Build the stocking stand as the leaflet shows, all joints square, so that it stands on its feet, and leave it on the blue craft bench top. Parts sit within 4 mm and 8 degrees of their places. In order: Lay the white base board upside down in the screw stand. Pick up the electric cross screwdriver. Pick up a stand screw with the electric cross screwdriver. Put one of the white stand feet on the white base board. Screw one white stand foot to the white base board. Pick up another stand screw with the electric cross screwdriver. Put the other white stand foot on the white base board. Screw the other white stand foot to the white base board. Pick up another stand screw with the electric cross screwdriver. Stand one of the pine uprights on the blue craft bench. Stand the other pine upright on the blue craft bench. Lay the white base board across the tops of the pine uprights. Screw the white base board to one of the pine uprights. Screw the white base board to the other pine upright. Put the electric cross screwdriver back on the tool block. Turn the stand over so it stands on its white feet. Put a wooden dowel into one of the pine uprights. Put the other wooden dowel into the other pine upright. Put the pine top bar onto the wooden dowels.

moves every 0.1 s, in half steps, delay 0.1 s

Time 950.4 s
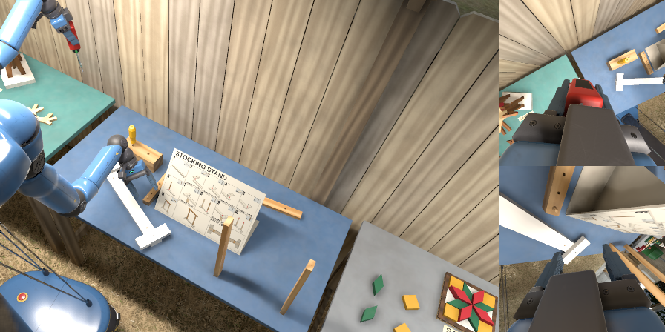C551 R446857490547580463587464533077e400795436 L367758597530592524543509410046e322737516

R434554517482468538500
R441546514485470535500
R457534509488478527500
R472520506494486519500
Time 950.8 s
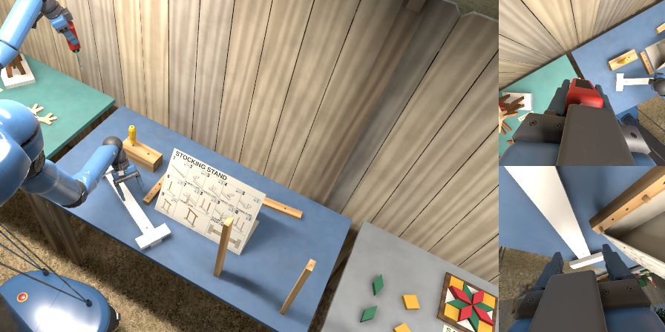C551 R433869494534586461582494557077e399792443 L367758597530592524543509410046e322737516

R486508503
R496502499501498502500
hold
hold
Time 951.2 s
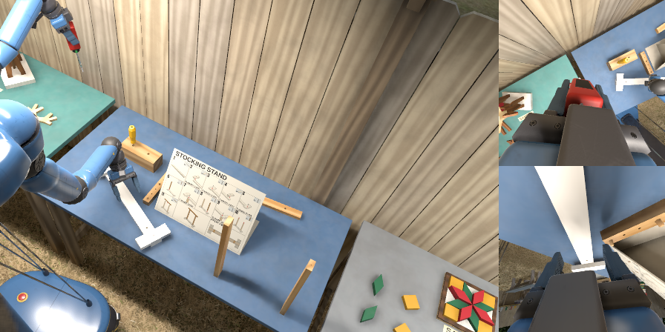C551 R430871494530587461579500561077e399792443 L367758597530592524543509410046e322737516

R501504497
R501514497
R499526498
R499536498500500500500
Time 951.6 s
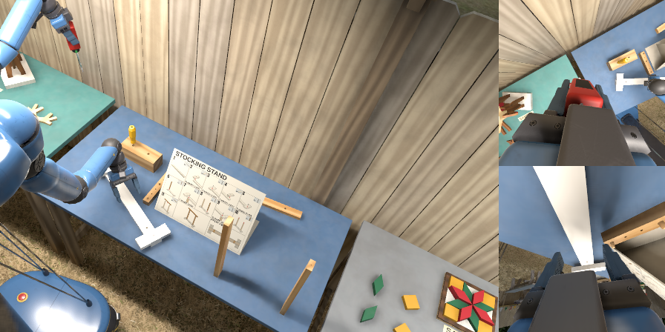C551 R430874494530587461579500561077e399791445 L367758597530592524543509410046e322737516

R499540496
R499536498
R499530498
R500524500
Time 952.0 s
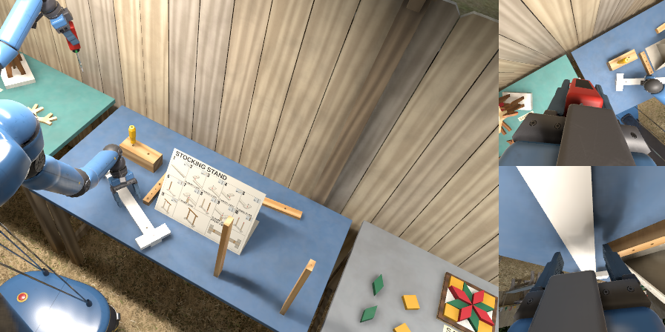C551 R430882493530587460579500561077e400789450 L367758597530592524543509410046e322737516

R500516500
R500508500
hold
hold
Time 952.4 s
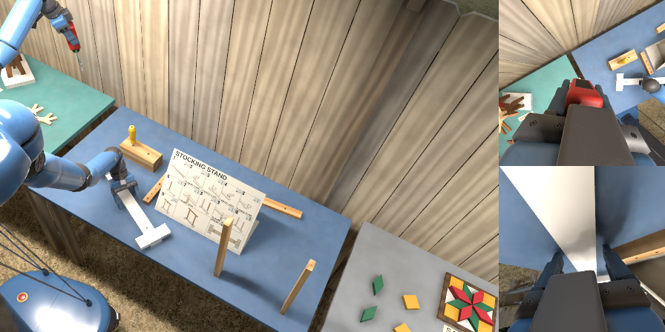C551 R430885494530587460579500561077e401787453 L367758597530592524543509410046e322737516

R499500498500500500460
R499500498500500500460
R500498500500500500460
hold
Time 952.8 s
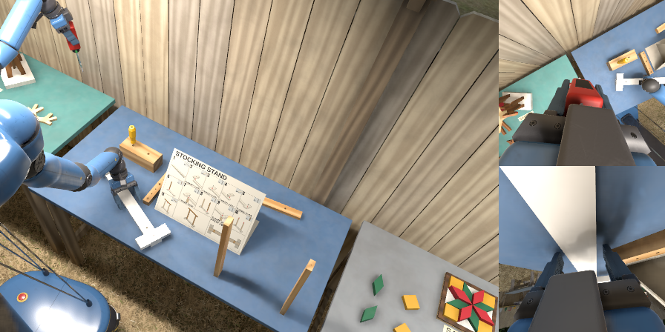C551 R430885493530587460579500561070e401787453 L367758597530592524543509410046e322737516

R500498500500500500460
R499498498500500500460
R499500498500500500490
R499498498500500500490
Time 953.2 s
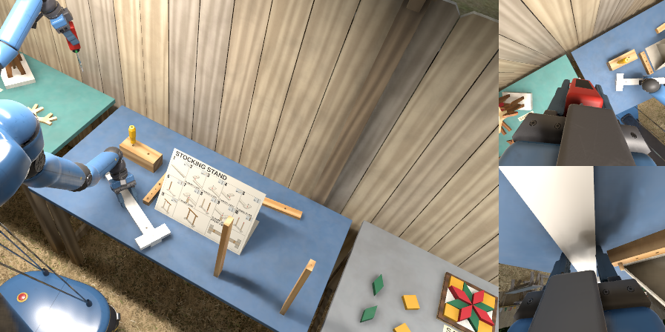C551 R430885493530587460579500561049e401787453 L367758597530592524543509410046e322737516

R500498500500500500490
hold
hold
hold
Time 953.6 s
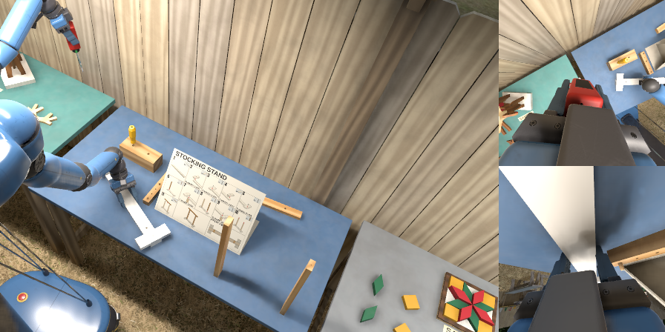C551 R430885494530587460579500561049e401787453 L367758597530592524543509410046e322737516

hold
hold
hold
R499488498 L487490505502498499500
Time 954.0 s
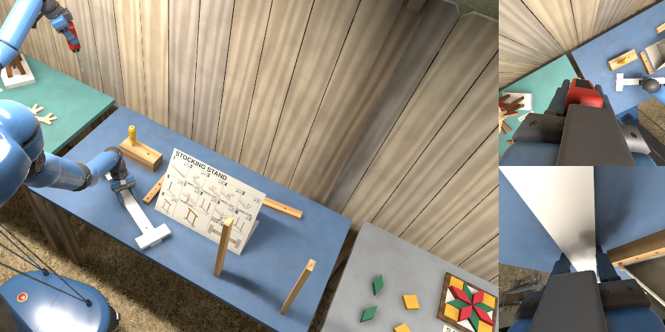C551 R430885494530587460579500561049e401787453 L367758597530592524543509410046e322737516

R500476500 L471482514504494499500
R498456501 L448470527508490497500
R494434506498498501500 L425458535511488496500
R485424522494492500500 L410452538513486495500
